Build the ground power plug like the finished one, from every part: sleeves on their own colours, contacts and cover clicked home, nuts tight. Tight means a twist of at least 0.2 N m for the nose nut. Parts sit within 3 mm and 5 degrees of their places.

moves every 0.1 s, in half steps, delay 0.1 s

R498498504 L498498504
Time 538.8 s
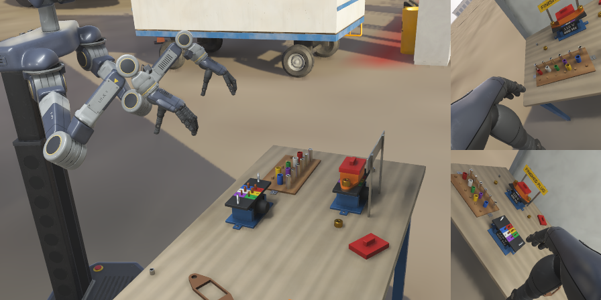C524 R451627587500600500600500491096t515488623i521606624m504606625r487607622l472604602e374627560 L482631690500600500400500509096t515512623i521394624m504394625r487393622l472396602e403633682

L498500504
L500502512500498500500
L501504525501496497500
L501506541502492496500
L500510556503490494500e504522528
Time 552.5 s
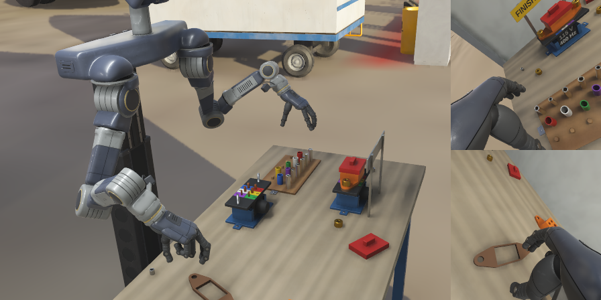C524 R462675490500600500600500498066t515507624i524588625m506590625r490540566l479539560e395660540 L555665676500600500412500548096t515512623i521394624m504394625r487393622l472396602e472658705

R522526502499466498500
R522526502499466498500
R520526503500466500500
R520526503500464500500
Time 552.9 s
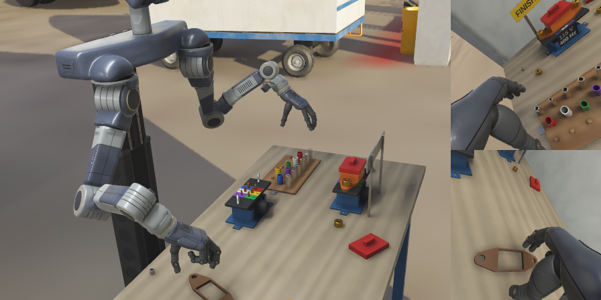C524 R467681490500600500597500524070t515504625i524589625m506590625r490540566l479539560e396657534 L555665676500600500412500548096t515512623i521394624m504394625r487393622l472396602e472658705

R522526502500464500500
R522528502500466500500e516480466
R522530502500466500500e519480467
R519532501499470498500e522484474
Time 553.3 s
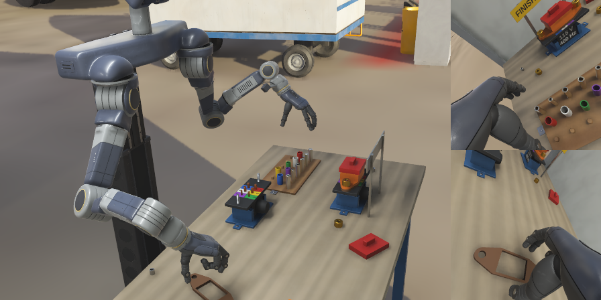C524 R473688491500600500587500550070t515504624i524589625m506590625r490540566l479539560e400653527 L555665676500600500412500548096t515512623i521394624m504394625r487393622l472396602e472658705

R513536502499480498500
R505536502500490500500
R499520503
hold
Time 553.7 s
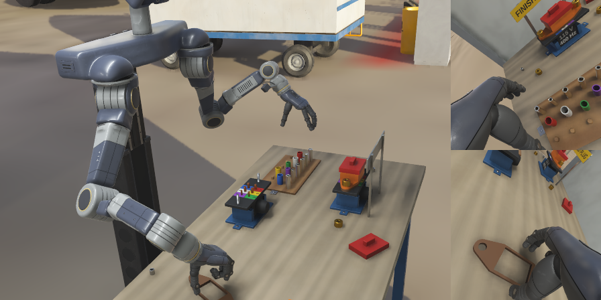C524 R476695491500600500577500563070t515504624i524589625m506590625r490540566l479539560e404651524 L555665676500600500412500548096t515512623i521394624m504394625r487393622l472396602e472658705

R498498501
hold
R498502501
R499510503
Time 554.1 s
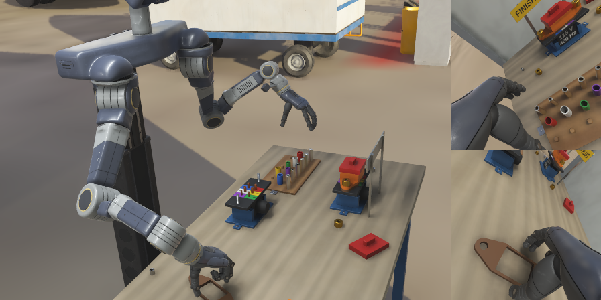C524 R476696491500600500577500563070t515504624i524589625m506590625r490540566l479539560e404652524 L555665676500600500412500548096t515512623i521394624m504394625r487393622l472396602e472658705

R499518503
R499522503
R497520504
hold
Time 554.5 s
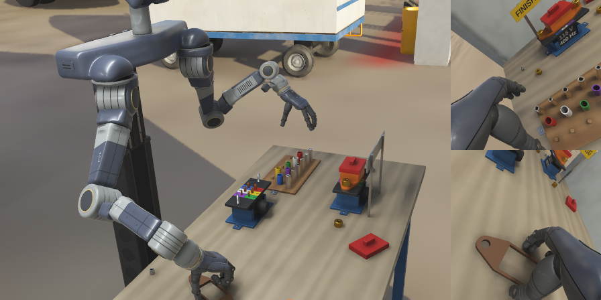C524 R476700491500600500577500563070t515504624i524589625m506590625r490540566l479539560e404652525 L555665676500600500412500548096t515512623i521394624m504394625r487393622l472396602e472658705

R498504501
hold
Rm500500501
Rt500505500i500495500m500495501
hold
Ri500495500
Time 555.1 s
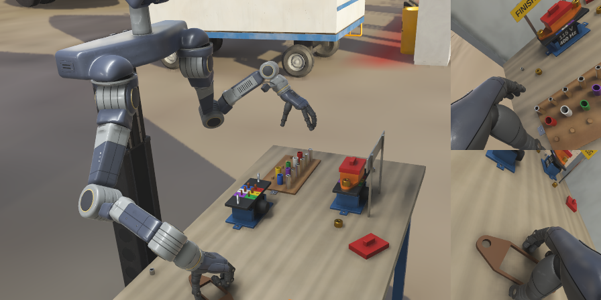C524 R476701492500600500577500563068t515505624i524588625m506589625r490540566l479539560e404653525 L555665676500600500412500548096t515512623i521394624m504394625r487393622l472396602e472658705

Rt500504500i500495500m500495500
Rt500504500i500495500m500495500
Rt500505500i500495500m500495500
Ri500495500m500495500
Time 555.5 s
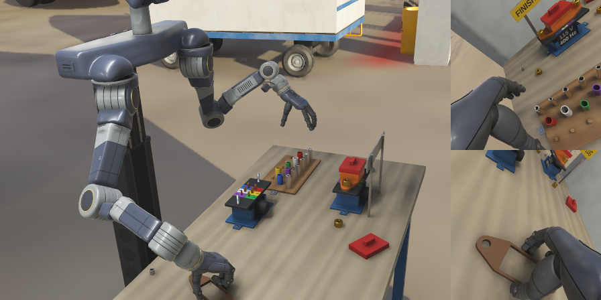C524 R476701492500600500577500563060t515508624i524581625m506586625r490540566l479539560e404653525 L555665676500600500412500548096t515512623i521394624m504394625r487393622l472396602e472658705

Rt500501500i500499500m500495500
Rm500495500
Rm500495500
Rm500495500
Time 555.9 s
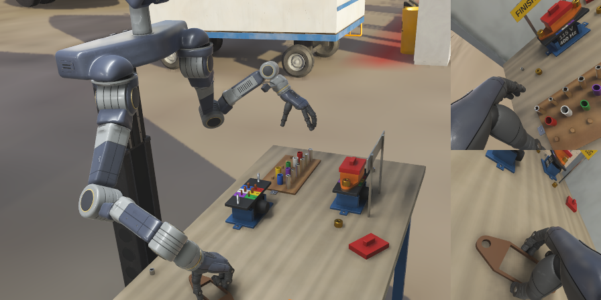C524 R476701492500600500577500563056t515509624i524580625m506580625r490540566l479539560e405653525 L555665676500600500412500548096t515512623i521394624m504394625r487393622l472396602e472658705

Rm500500501
Rt500506500i500498500m500499500r500500499l500500499
Rt500510500i500496500m500497500r500500497l500500497
R496498500t501513499i499494499m500495499
R496476502r500500497l501500497
R500448509500502500500t501512499i499493499m500493499r500500497
R506428528500510500500l501501498
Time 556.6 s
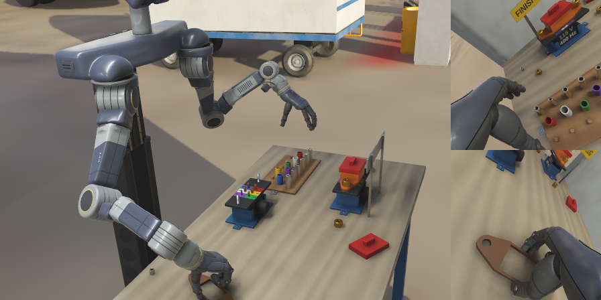C524 R476699492500600500577500563054t515511624i523580625m506580625r490540563l479539557e404653525 L555665676500600500412500548096t515512623i521394624m504394625r487393622l472396602e472658705

R514426551500518500500t500512499r500500497l500500498e484512518
R521442577500526500500e486526537
R526458590500532500500i500493500r500501497l500500498e494536556
R529464596500536500500e502538563
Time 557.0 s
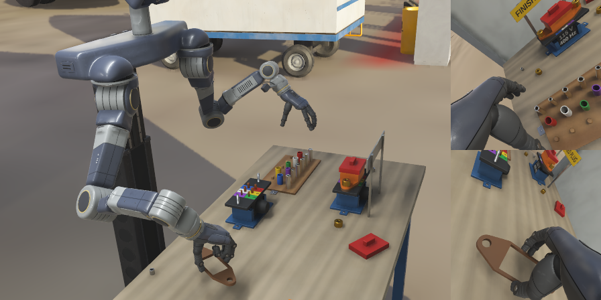C524 R479684502500600500585500553053t515511624i523579625m506579625r490540560l479540554e401656530 L555665676500600500412500548096t515512623i521394624m504394625r487393622l472396602e472658705

R528466598502536499500e509536563 L498500501
R528468598502534499500r500501498l500501498e513532561
R528466598500534500500
R528466598500536500500
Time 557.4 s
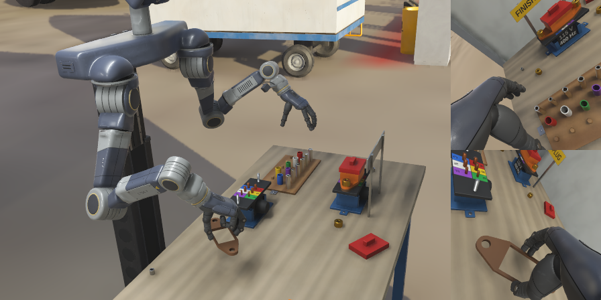C524 R486677523500600500596500528053t515511624i524579626m506579625r490541557l478540552e403664544 L555665676500600500412500548096t515512623i521394624m504394625r487393622l472396602e472658705

R528468598502536499500r500502499l500501500
R528468598502534499500
R527468597500534500500
R527468597501536502500
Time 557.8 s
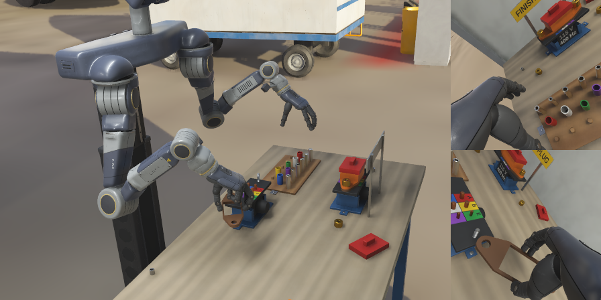C524 R493670545500600500600500502053t515511624i524579626m506579625r490543556l478542551e408668554 L555665677500600500412500548096t515512623i521394624m504394625r487393622l472396602e472658705

R526468595501536502500e570478432
R525470589500534500500e595470437
R526472586502532499500e613470466
R527484588502532499500e613472498
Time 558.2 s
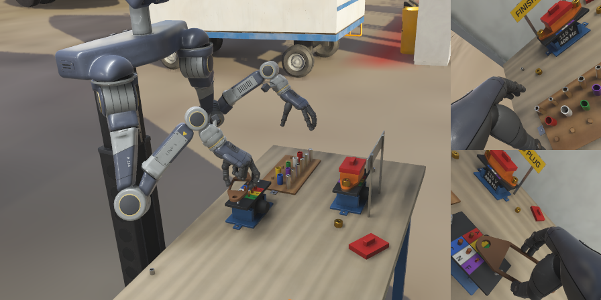C524 R499663566499600499597501475053t515511624i524579626m506579625r490543556l478542551e424664543 L555665676500600500412500548096t515512623i521394624m504394625r487393622l472396602e472658705

R524500587501530497500e597476523
R515524565502522499500
R506546536502512499500
R500546513
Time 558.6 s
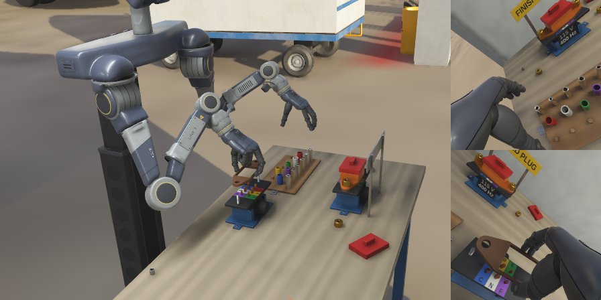C524 R504663583500600500589500455053t515511624i524579626m506579625r490543556l478542551e443659545 L555665677500600500412500548096t515512623i521394624m504394625r487393622l472396602e472658705

R496532502
R497516499500500500500
hold
hold
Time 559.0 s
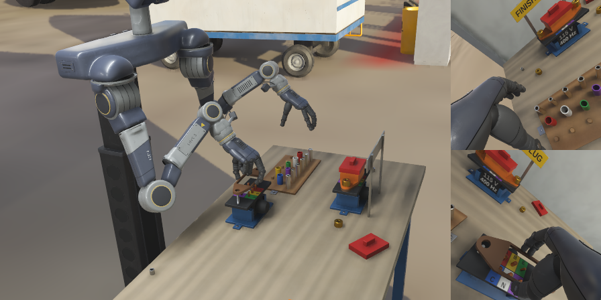C524 R505671585500600500588500453053t515511624i524579626m506579625r490543556l478542551e438662548 L555665676500600500412500548096t515512623i521394624m504394625r487393622l472396602e472658705

hold
hold
hold
R496500497
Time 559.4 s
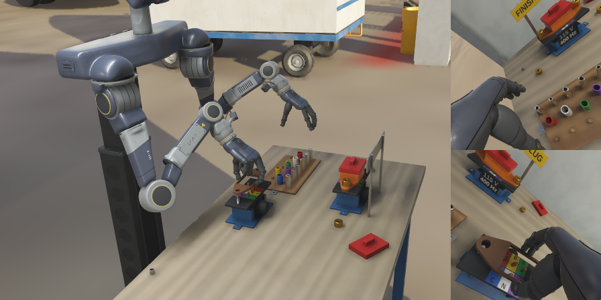C524 R505671585500600500588500453053t515511624i524579626m506579625r490543556l478542551e438662548 L555665677500600500412500548096t515512623i521394624m504394625r487393622l472396602e472658705

R495500496
hold
hold
R496508505
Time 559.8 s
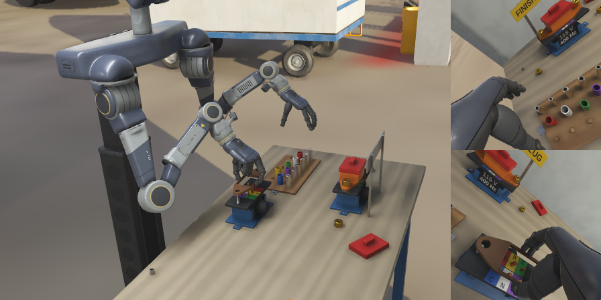C524 R505671584500600500588500453053t515511624i524579626m506579625r490543556l478542551e437662548 L555665677500600500412500548096t515512623i521394624m504394625r487393622l472396602e472658705

R497516506500502500500t502512499
R497522504
R496526502
R497528499
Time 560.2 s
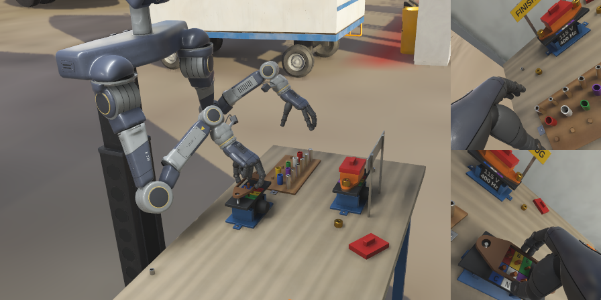C524 R505675586500600500588500453053t516511624i524579626m506579625r490543556l478542551e435663549 L555665677500600500412500548096t515512623i521394624m504394625r487393622l472396602e472658705

R496524497e480506502
R496514497
hold
Rt499513499
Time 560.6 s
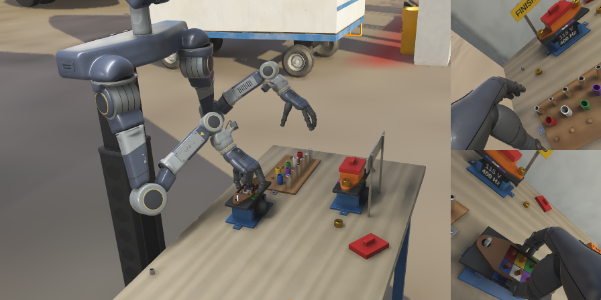C524 R504680585500600500588500453053t516511624i524579626m506579625r490543556l478542551e431665550 L555665677500600500412500548096t515512623i521394624m504394625r487393622l472396602e472658705

hold
hold
hold
hold
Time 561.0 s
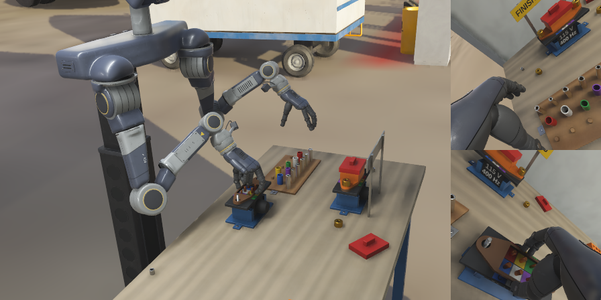C524 R504680585500600500588500453053t515511624i524579626m506579625r490543556l478542551e431665550 L555665677500600500412500548096t515512623i521394624m504394625r487393622l472396602e472658705

Li501500500r500508501l500501501
Li502500500m501500500r500538496l502520507
Li502500500m502500500r502562471l505552498
Lr502552451l507561471
Lr503524452l505539452
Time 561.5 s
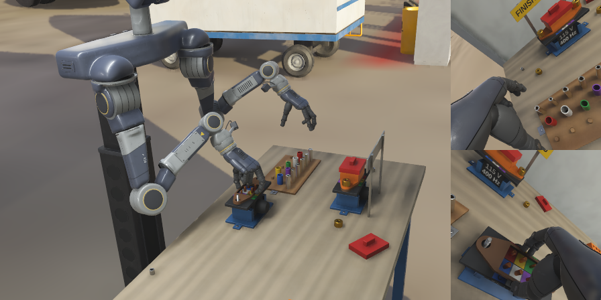C524 R504680585500600500588500453053t515511624i524579626m506579625r490543556l478542551e431665550 L555665677500600500412500548096t515512623i523395624m505394625r488449604l475437606e472658705

Lr501504474l502512465
Ll500499484
hold
R497500499t501506500i500497500m500497500 L511502494t500492501i500511501m500508500l500499497e512502493
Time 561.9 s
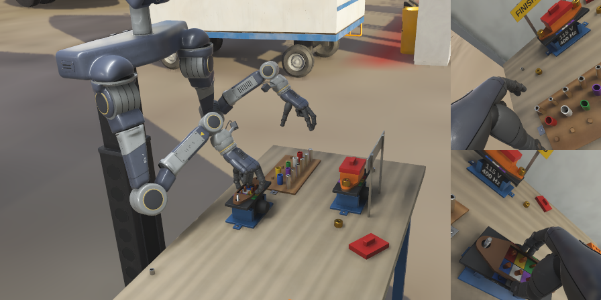C524 R504680585500600500588500453053t515511624i524579626m506579625r490543556l478542551e431665550 L555665677500600500412500548096t515512623i523394624m506394625r490460567l478461562e472658705

R497502499500498500500t501500500i500499500m500499500 L536510483t500488501i500515501m500512500e534504486
R499504498t500499500i500501500m500501500 L561518469t500487501i501513500m500512500
R499504498t500498500i500503500m500503500 L579522461t500488500i501511500m500512500
Rt499497500i500504500m500504500 L592524459t500487500i500512500m500512500
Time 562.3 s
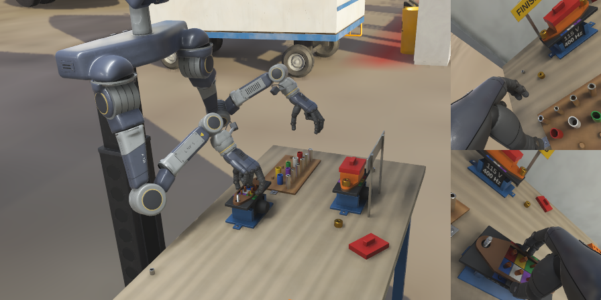C524 R504680585500600500588500453057t515509625i524580626m506580626r490543556l478542551e430665550 L565668672500600500412500548075t515499624i524410625m506407625r490460567l478461560e479658704

R498498501t500494500i500508500m500508500r500499502l500499501 L593526458t500488500i500512500m500512500
R497482499t500496500r500496504l500500503 L592526457499498498500t500488500i500512500m500512500
R495458496t500499500r500499505l500499503 L594526456t500490500i500512500m500512500e577466488
R489438483t500501500r500499503l501497504 L594526456t500491500i500505500m500512500e579462482
